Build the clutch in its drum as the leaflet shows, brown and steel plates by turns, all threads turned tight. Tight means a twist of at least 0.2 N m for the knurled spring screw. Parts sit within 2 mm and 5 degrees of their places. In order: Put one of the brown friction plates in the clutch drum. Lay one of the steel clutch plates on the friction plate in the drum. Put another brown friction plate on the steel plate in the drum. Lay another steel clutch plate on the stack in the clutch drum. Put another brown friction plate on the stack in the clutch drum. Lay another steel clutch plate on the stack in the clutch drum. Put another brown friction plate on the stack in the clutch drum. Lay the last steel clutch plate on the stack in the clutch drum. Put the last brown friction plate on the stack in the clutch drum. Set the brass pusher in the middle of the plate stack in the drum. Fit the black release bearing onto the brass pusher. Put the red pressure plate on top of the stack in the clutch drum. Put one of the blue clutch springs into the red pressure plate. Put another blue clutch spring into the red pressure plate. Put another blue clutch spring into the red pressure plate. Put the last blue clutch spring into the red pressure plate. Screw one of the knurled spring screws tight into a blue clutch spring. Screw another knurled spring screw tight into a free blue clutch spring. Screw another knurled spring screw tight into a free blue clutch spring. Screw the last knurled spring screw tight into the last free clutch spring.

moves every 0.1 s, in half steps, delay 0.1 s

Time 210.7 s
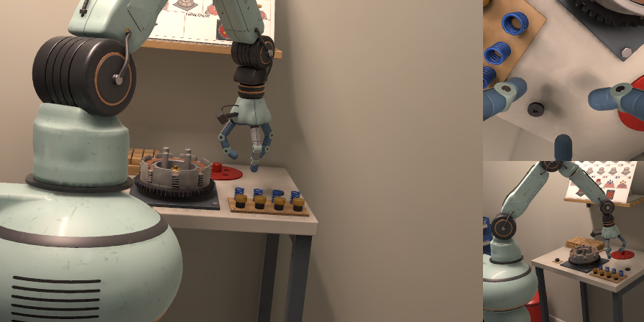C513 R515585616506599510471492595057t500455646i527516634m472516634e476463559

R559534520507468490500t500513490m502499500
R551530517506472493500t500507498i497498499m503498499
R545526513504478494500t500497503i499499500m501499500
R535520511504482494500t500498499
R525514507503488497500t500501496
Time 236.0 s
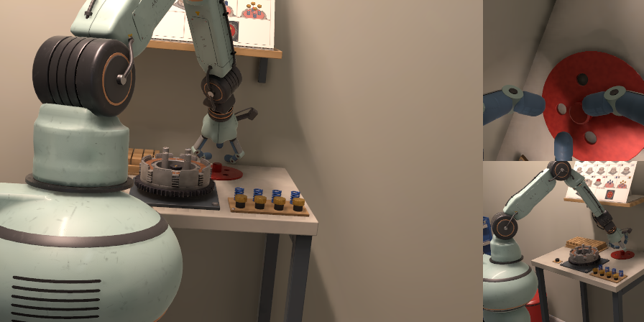C513 R494593657501581559499559419038t500473633i523514633m476514632e471474572

hold
R500508500
R499518503
R497524503
R497528503
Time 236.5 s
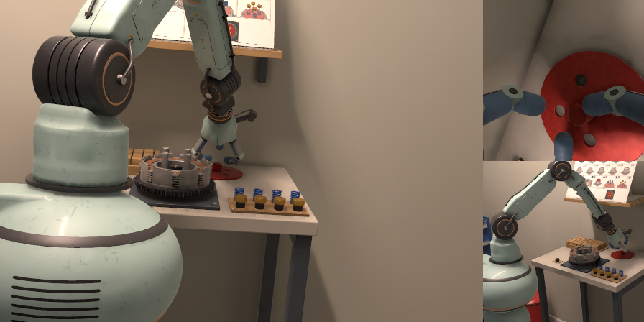C513 R494594657502581559498559419038t500473633i523514633m476514632e471475573

R499524503
R500516500
hold
R500502500
hold
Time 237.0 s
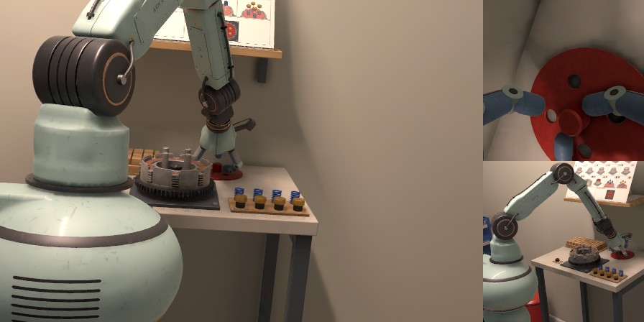C513 R494599658502581559498559419038t500473633i523514633m476514632e471479575

Rt500511500i490494500m510494500
Rt500503499i497498498m502499499
Rt500505497i493496495m507496496
Rt500502500i500500499m501500500
Rt500502501i501501501m499501501
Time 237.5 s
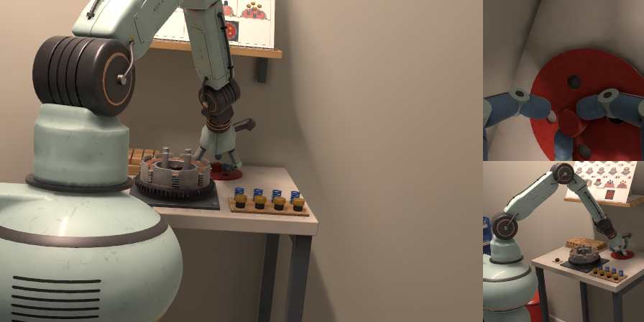C513 R494600658502581559498559419027t500479631i519511631m481511631e472479575

Rt500502502
Rt500503501i501501501
Rt500500499i498499499m502499499
Rt500504497i492495496m508495496
Rt500502500i496498500m504498500
Rt500500501i498499499m502499499
Rt500502499i493497496m507497496
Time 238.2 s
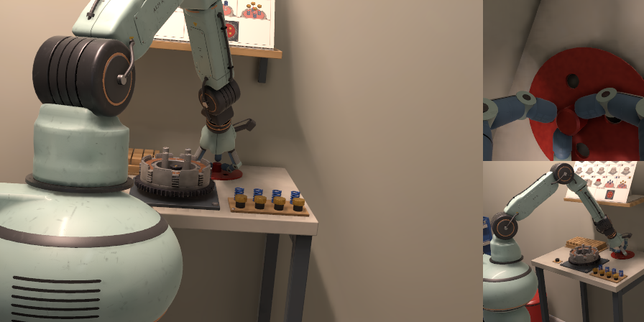C513 R494600658502581559498559419022t500484632i518509632m481510632e472479575

Rt500507495i488494492m512494492
Rt500508495i487493491m514493491
hold
Rt500504497
hold
hold
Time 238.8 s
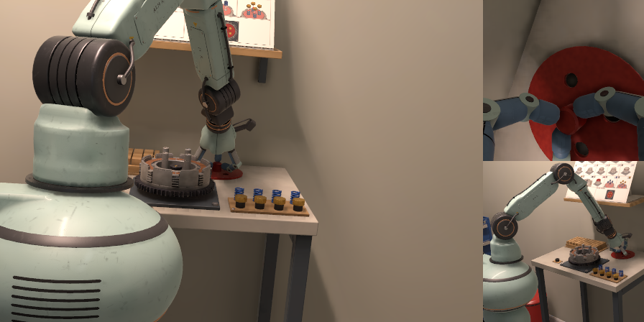C513 R494600658502581559498559419019t500487630i518508632m482508632e471479575

R499494498i486495491m513495491
R498490496501496502500
R498480490499488503500
R497470479498480501500
R495462469500472500500
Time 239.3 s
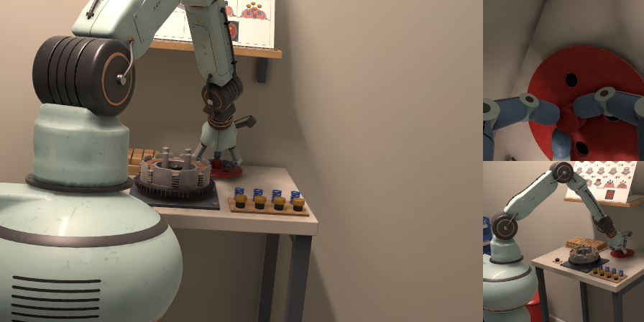C513 R494597657497581559503559419019t500487629i518508632m482508632e472477574

R493458459501464502500
R492460458499460503500
R491460456499458503500
R490460457498456501500
R490458458498456501500
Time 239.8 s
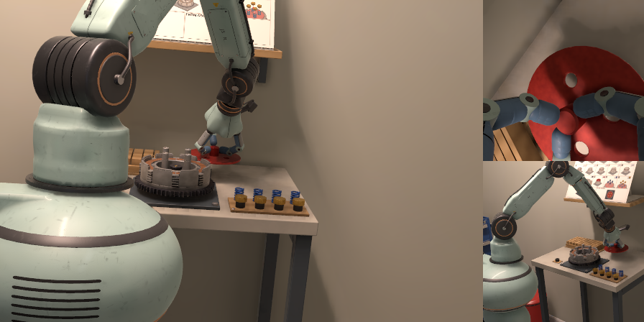C513 R491587647479581555526559424019t500487629i518508632m482508632e475469566

R490460458499458503500
R488460459499458503500
R488462457499458503500
R486464458499458503500
R483468457499458503500
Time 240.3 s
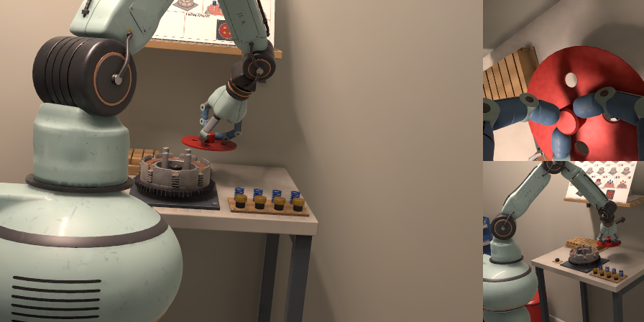C513 R487575633457581540556559441019t500487629i518508632m482508632e477464559

R482474455500458500500
R478480451500456500500
R475484448501456502500
R475490448501458502500
R474494446501458502500
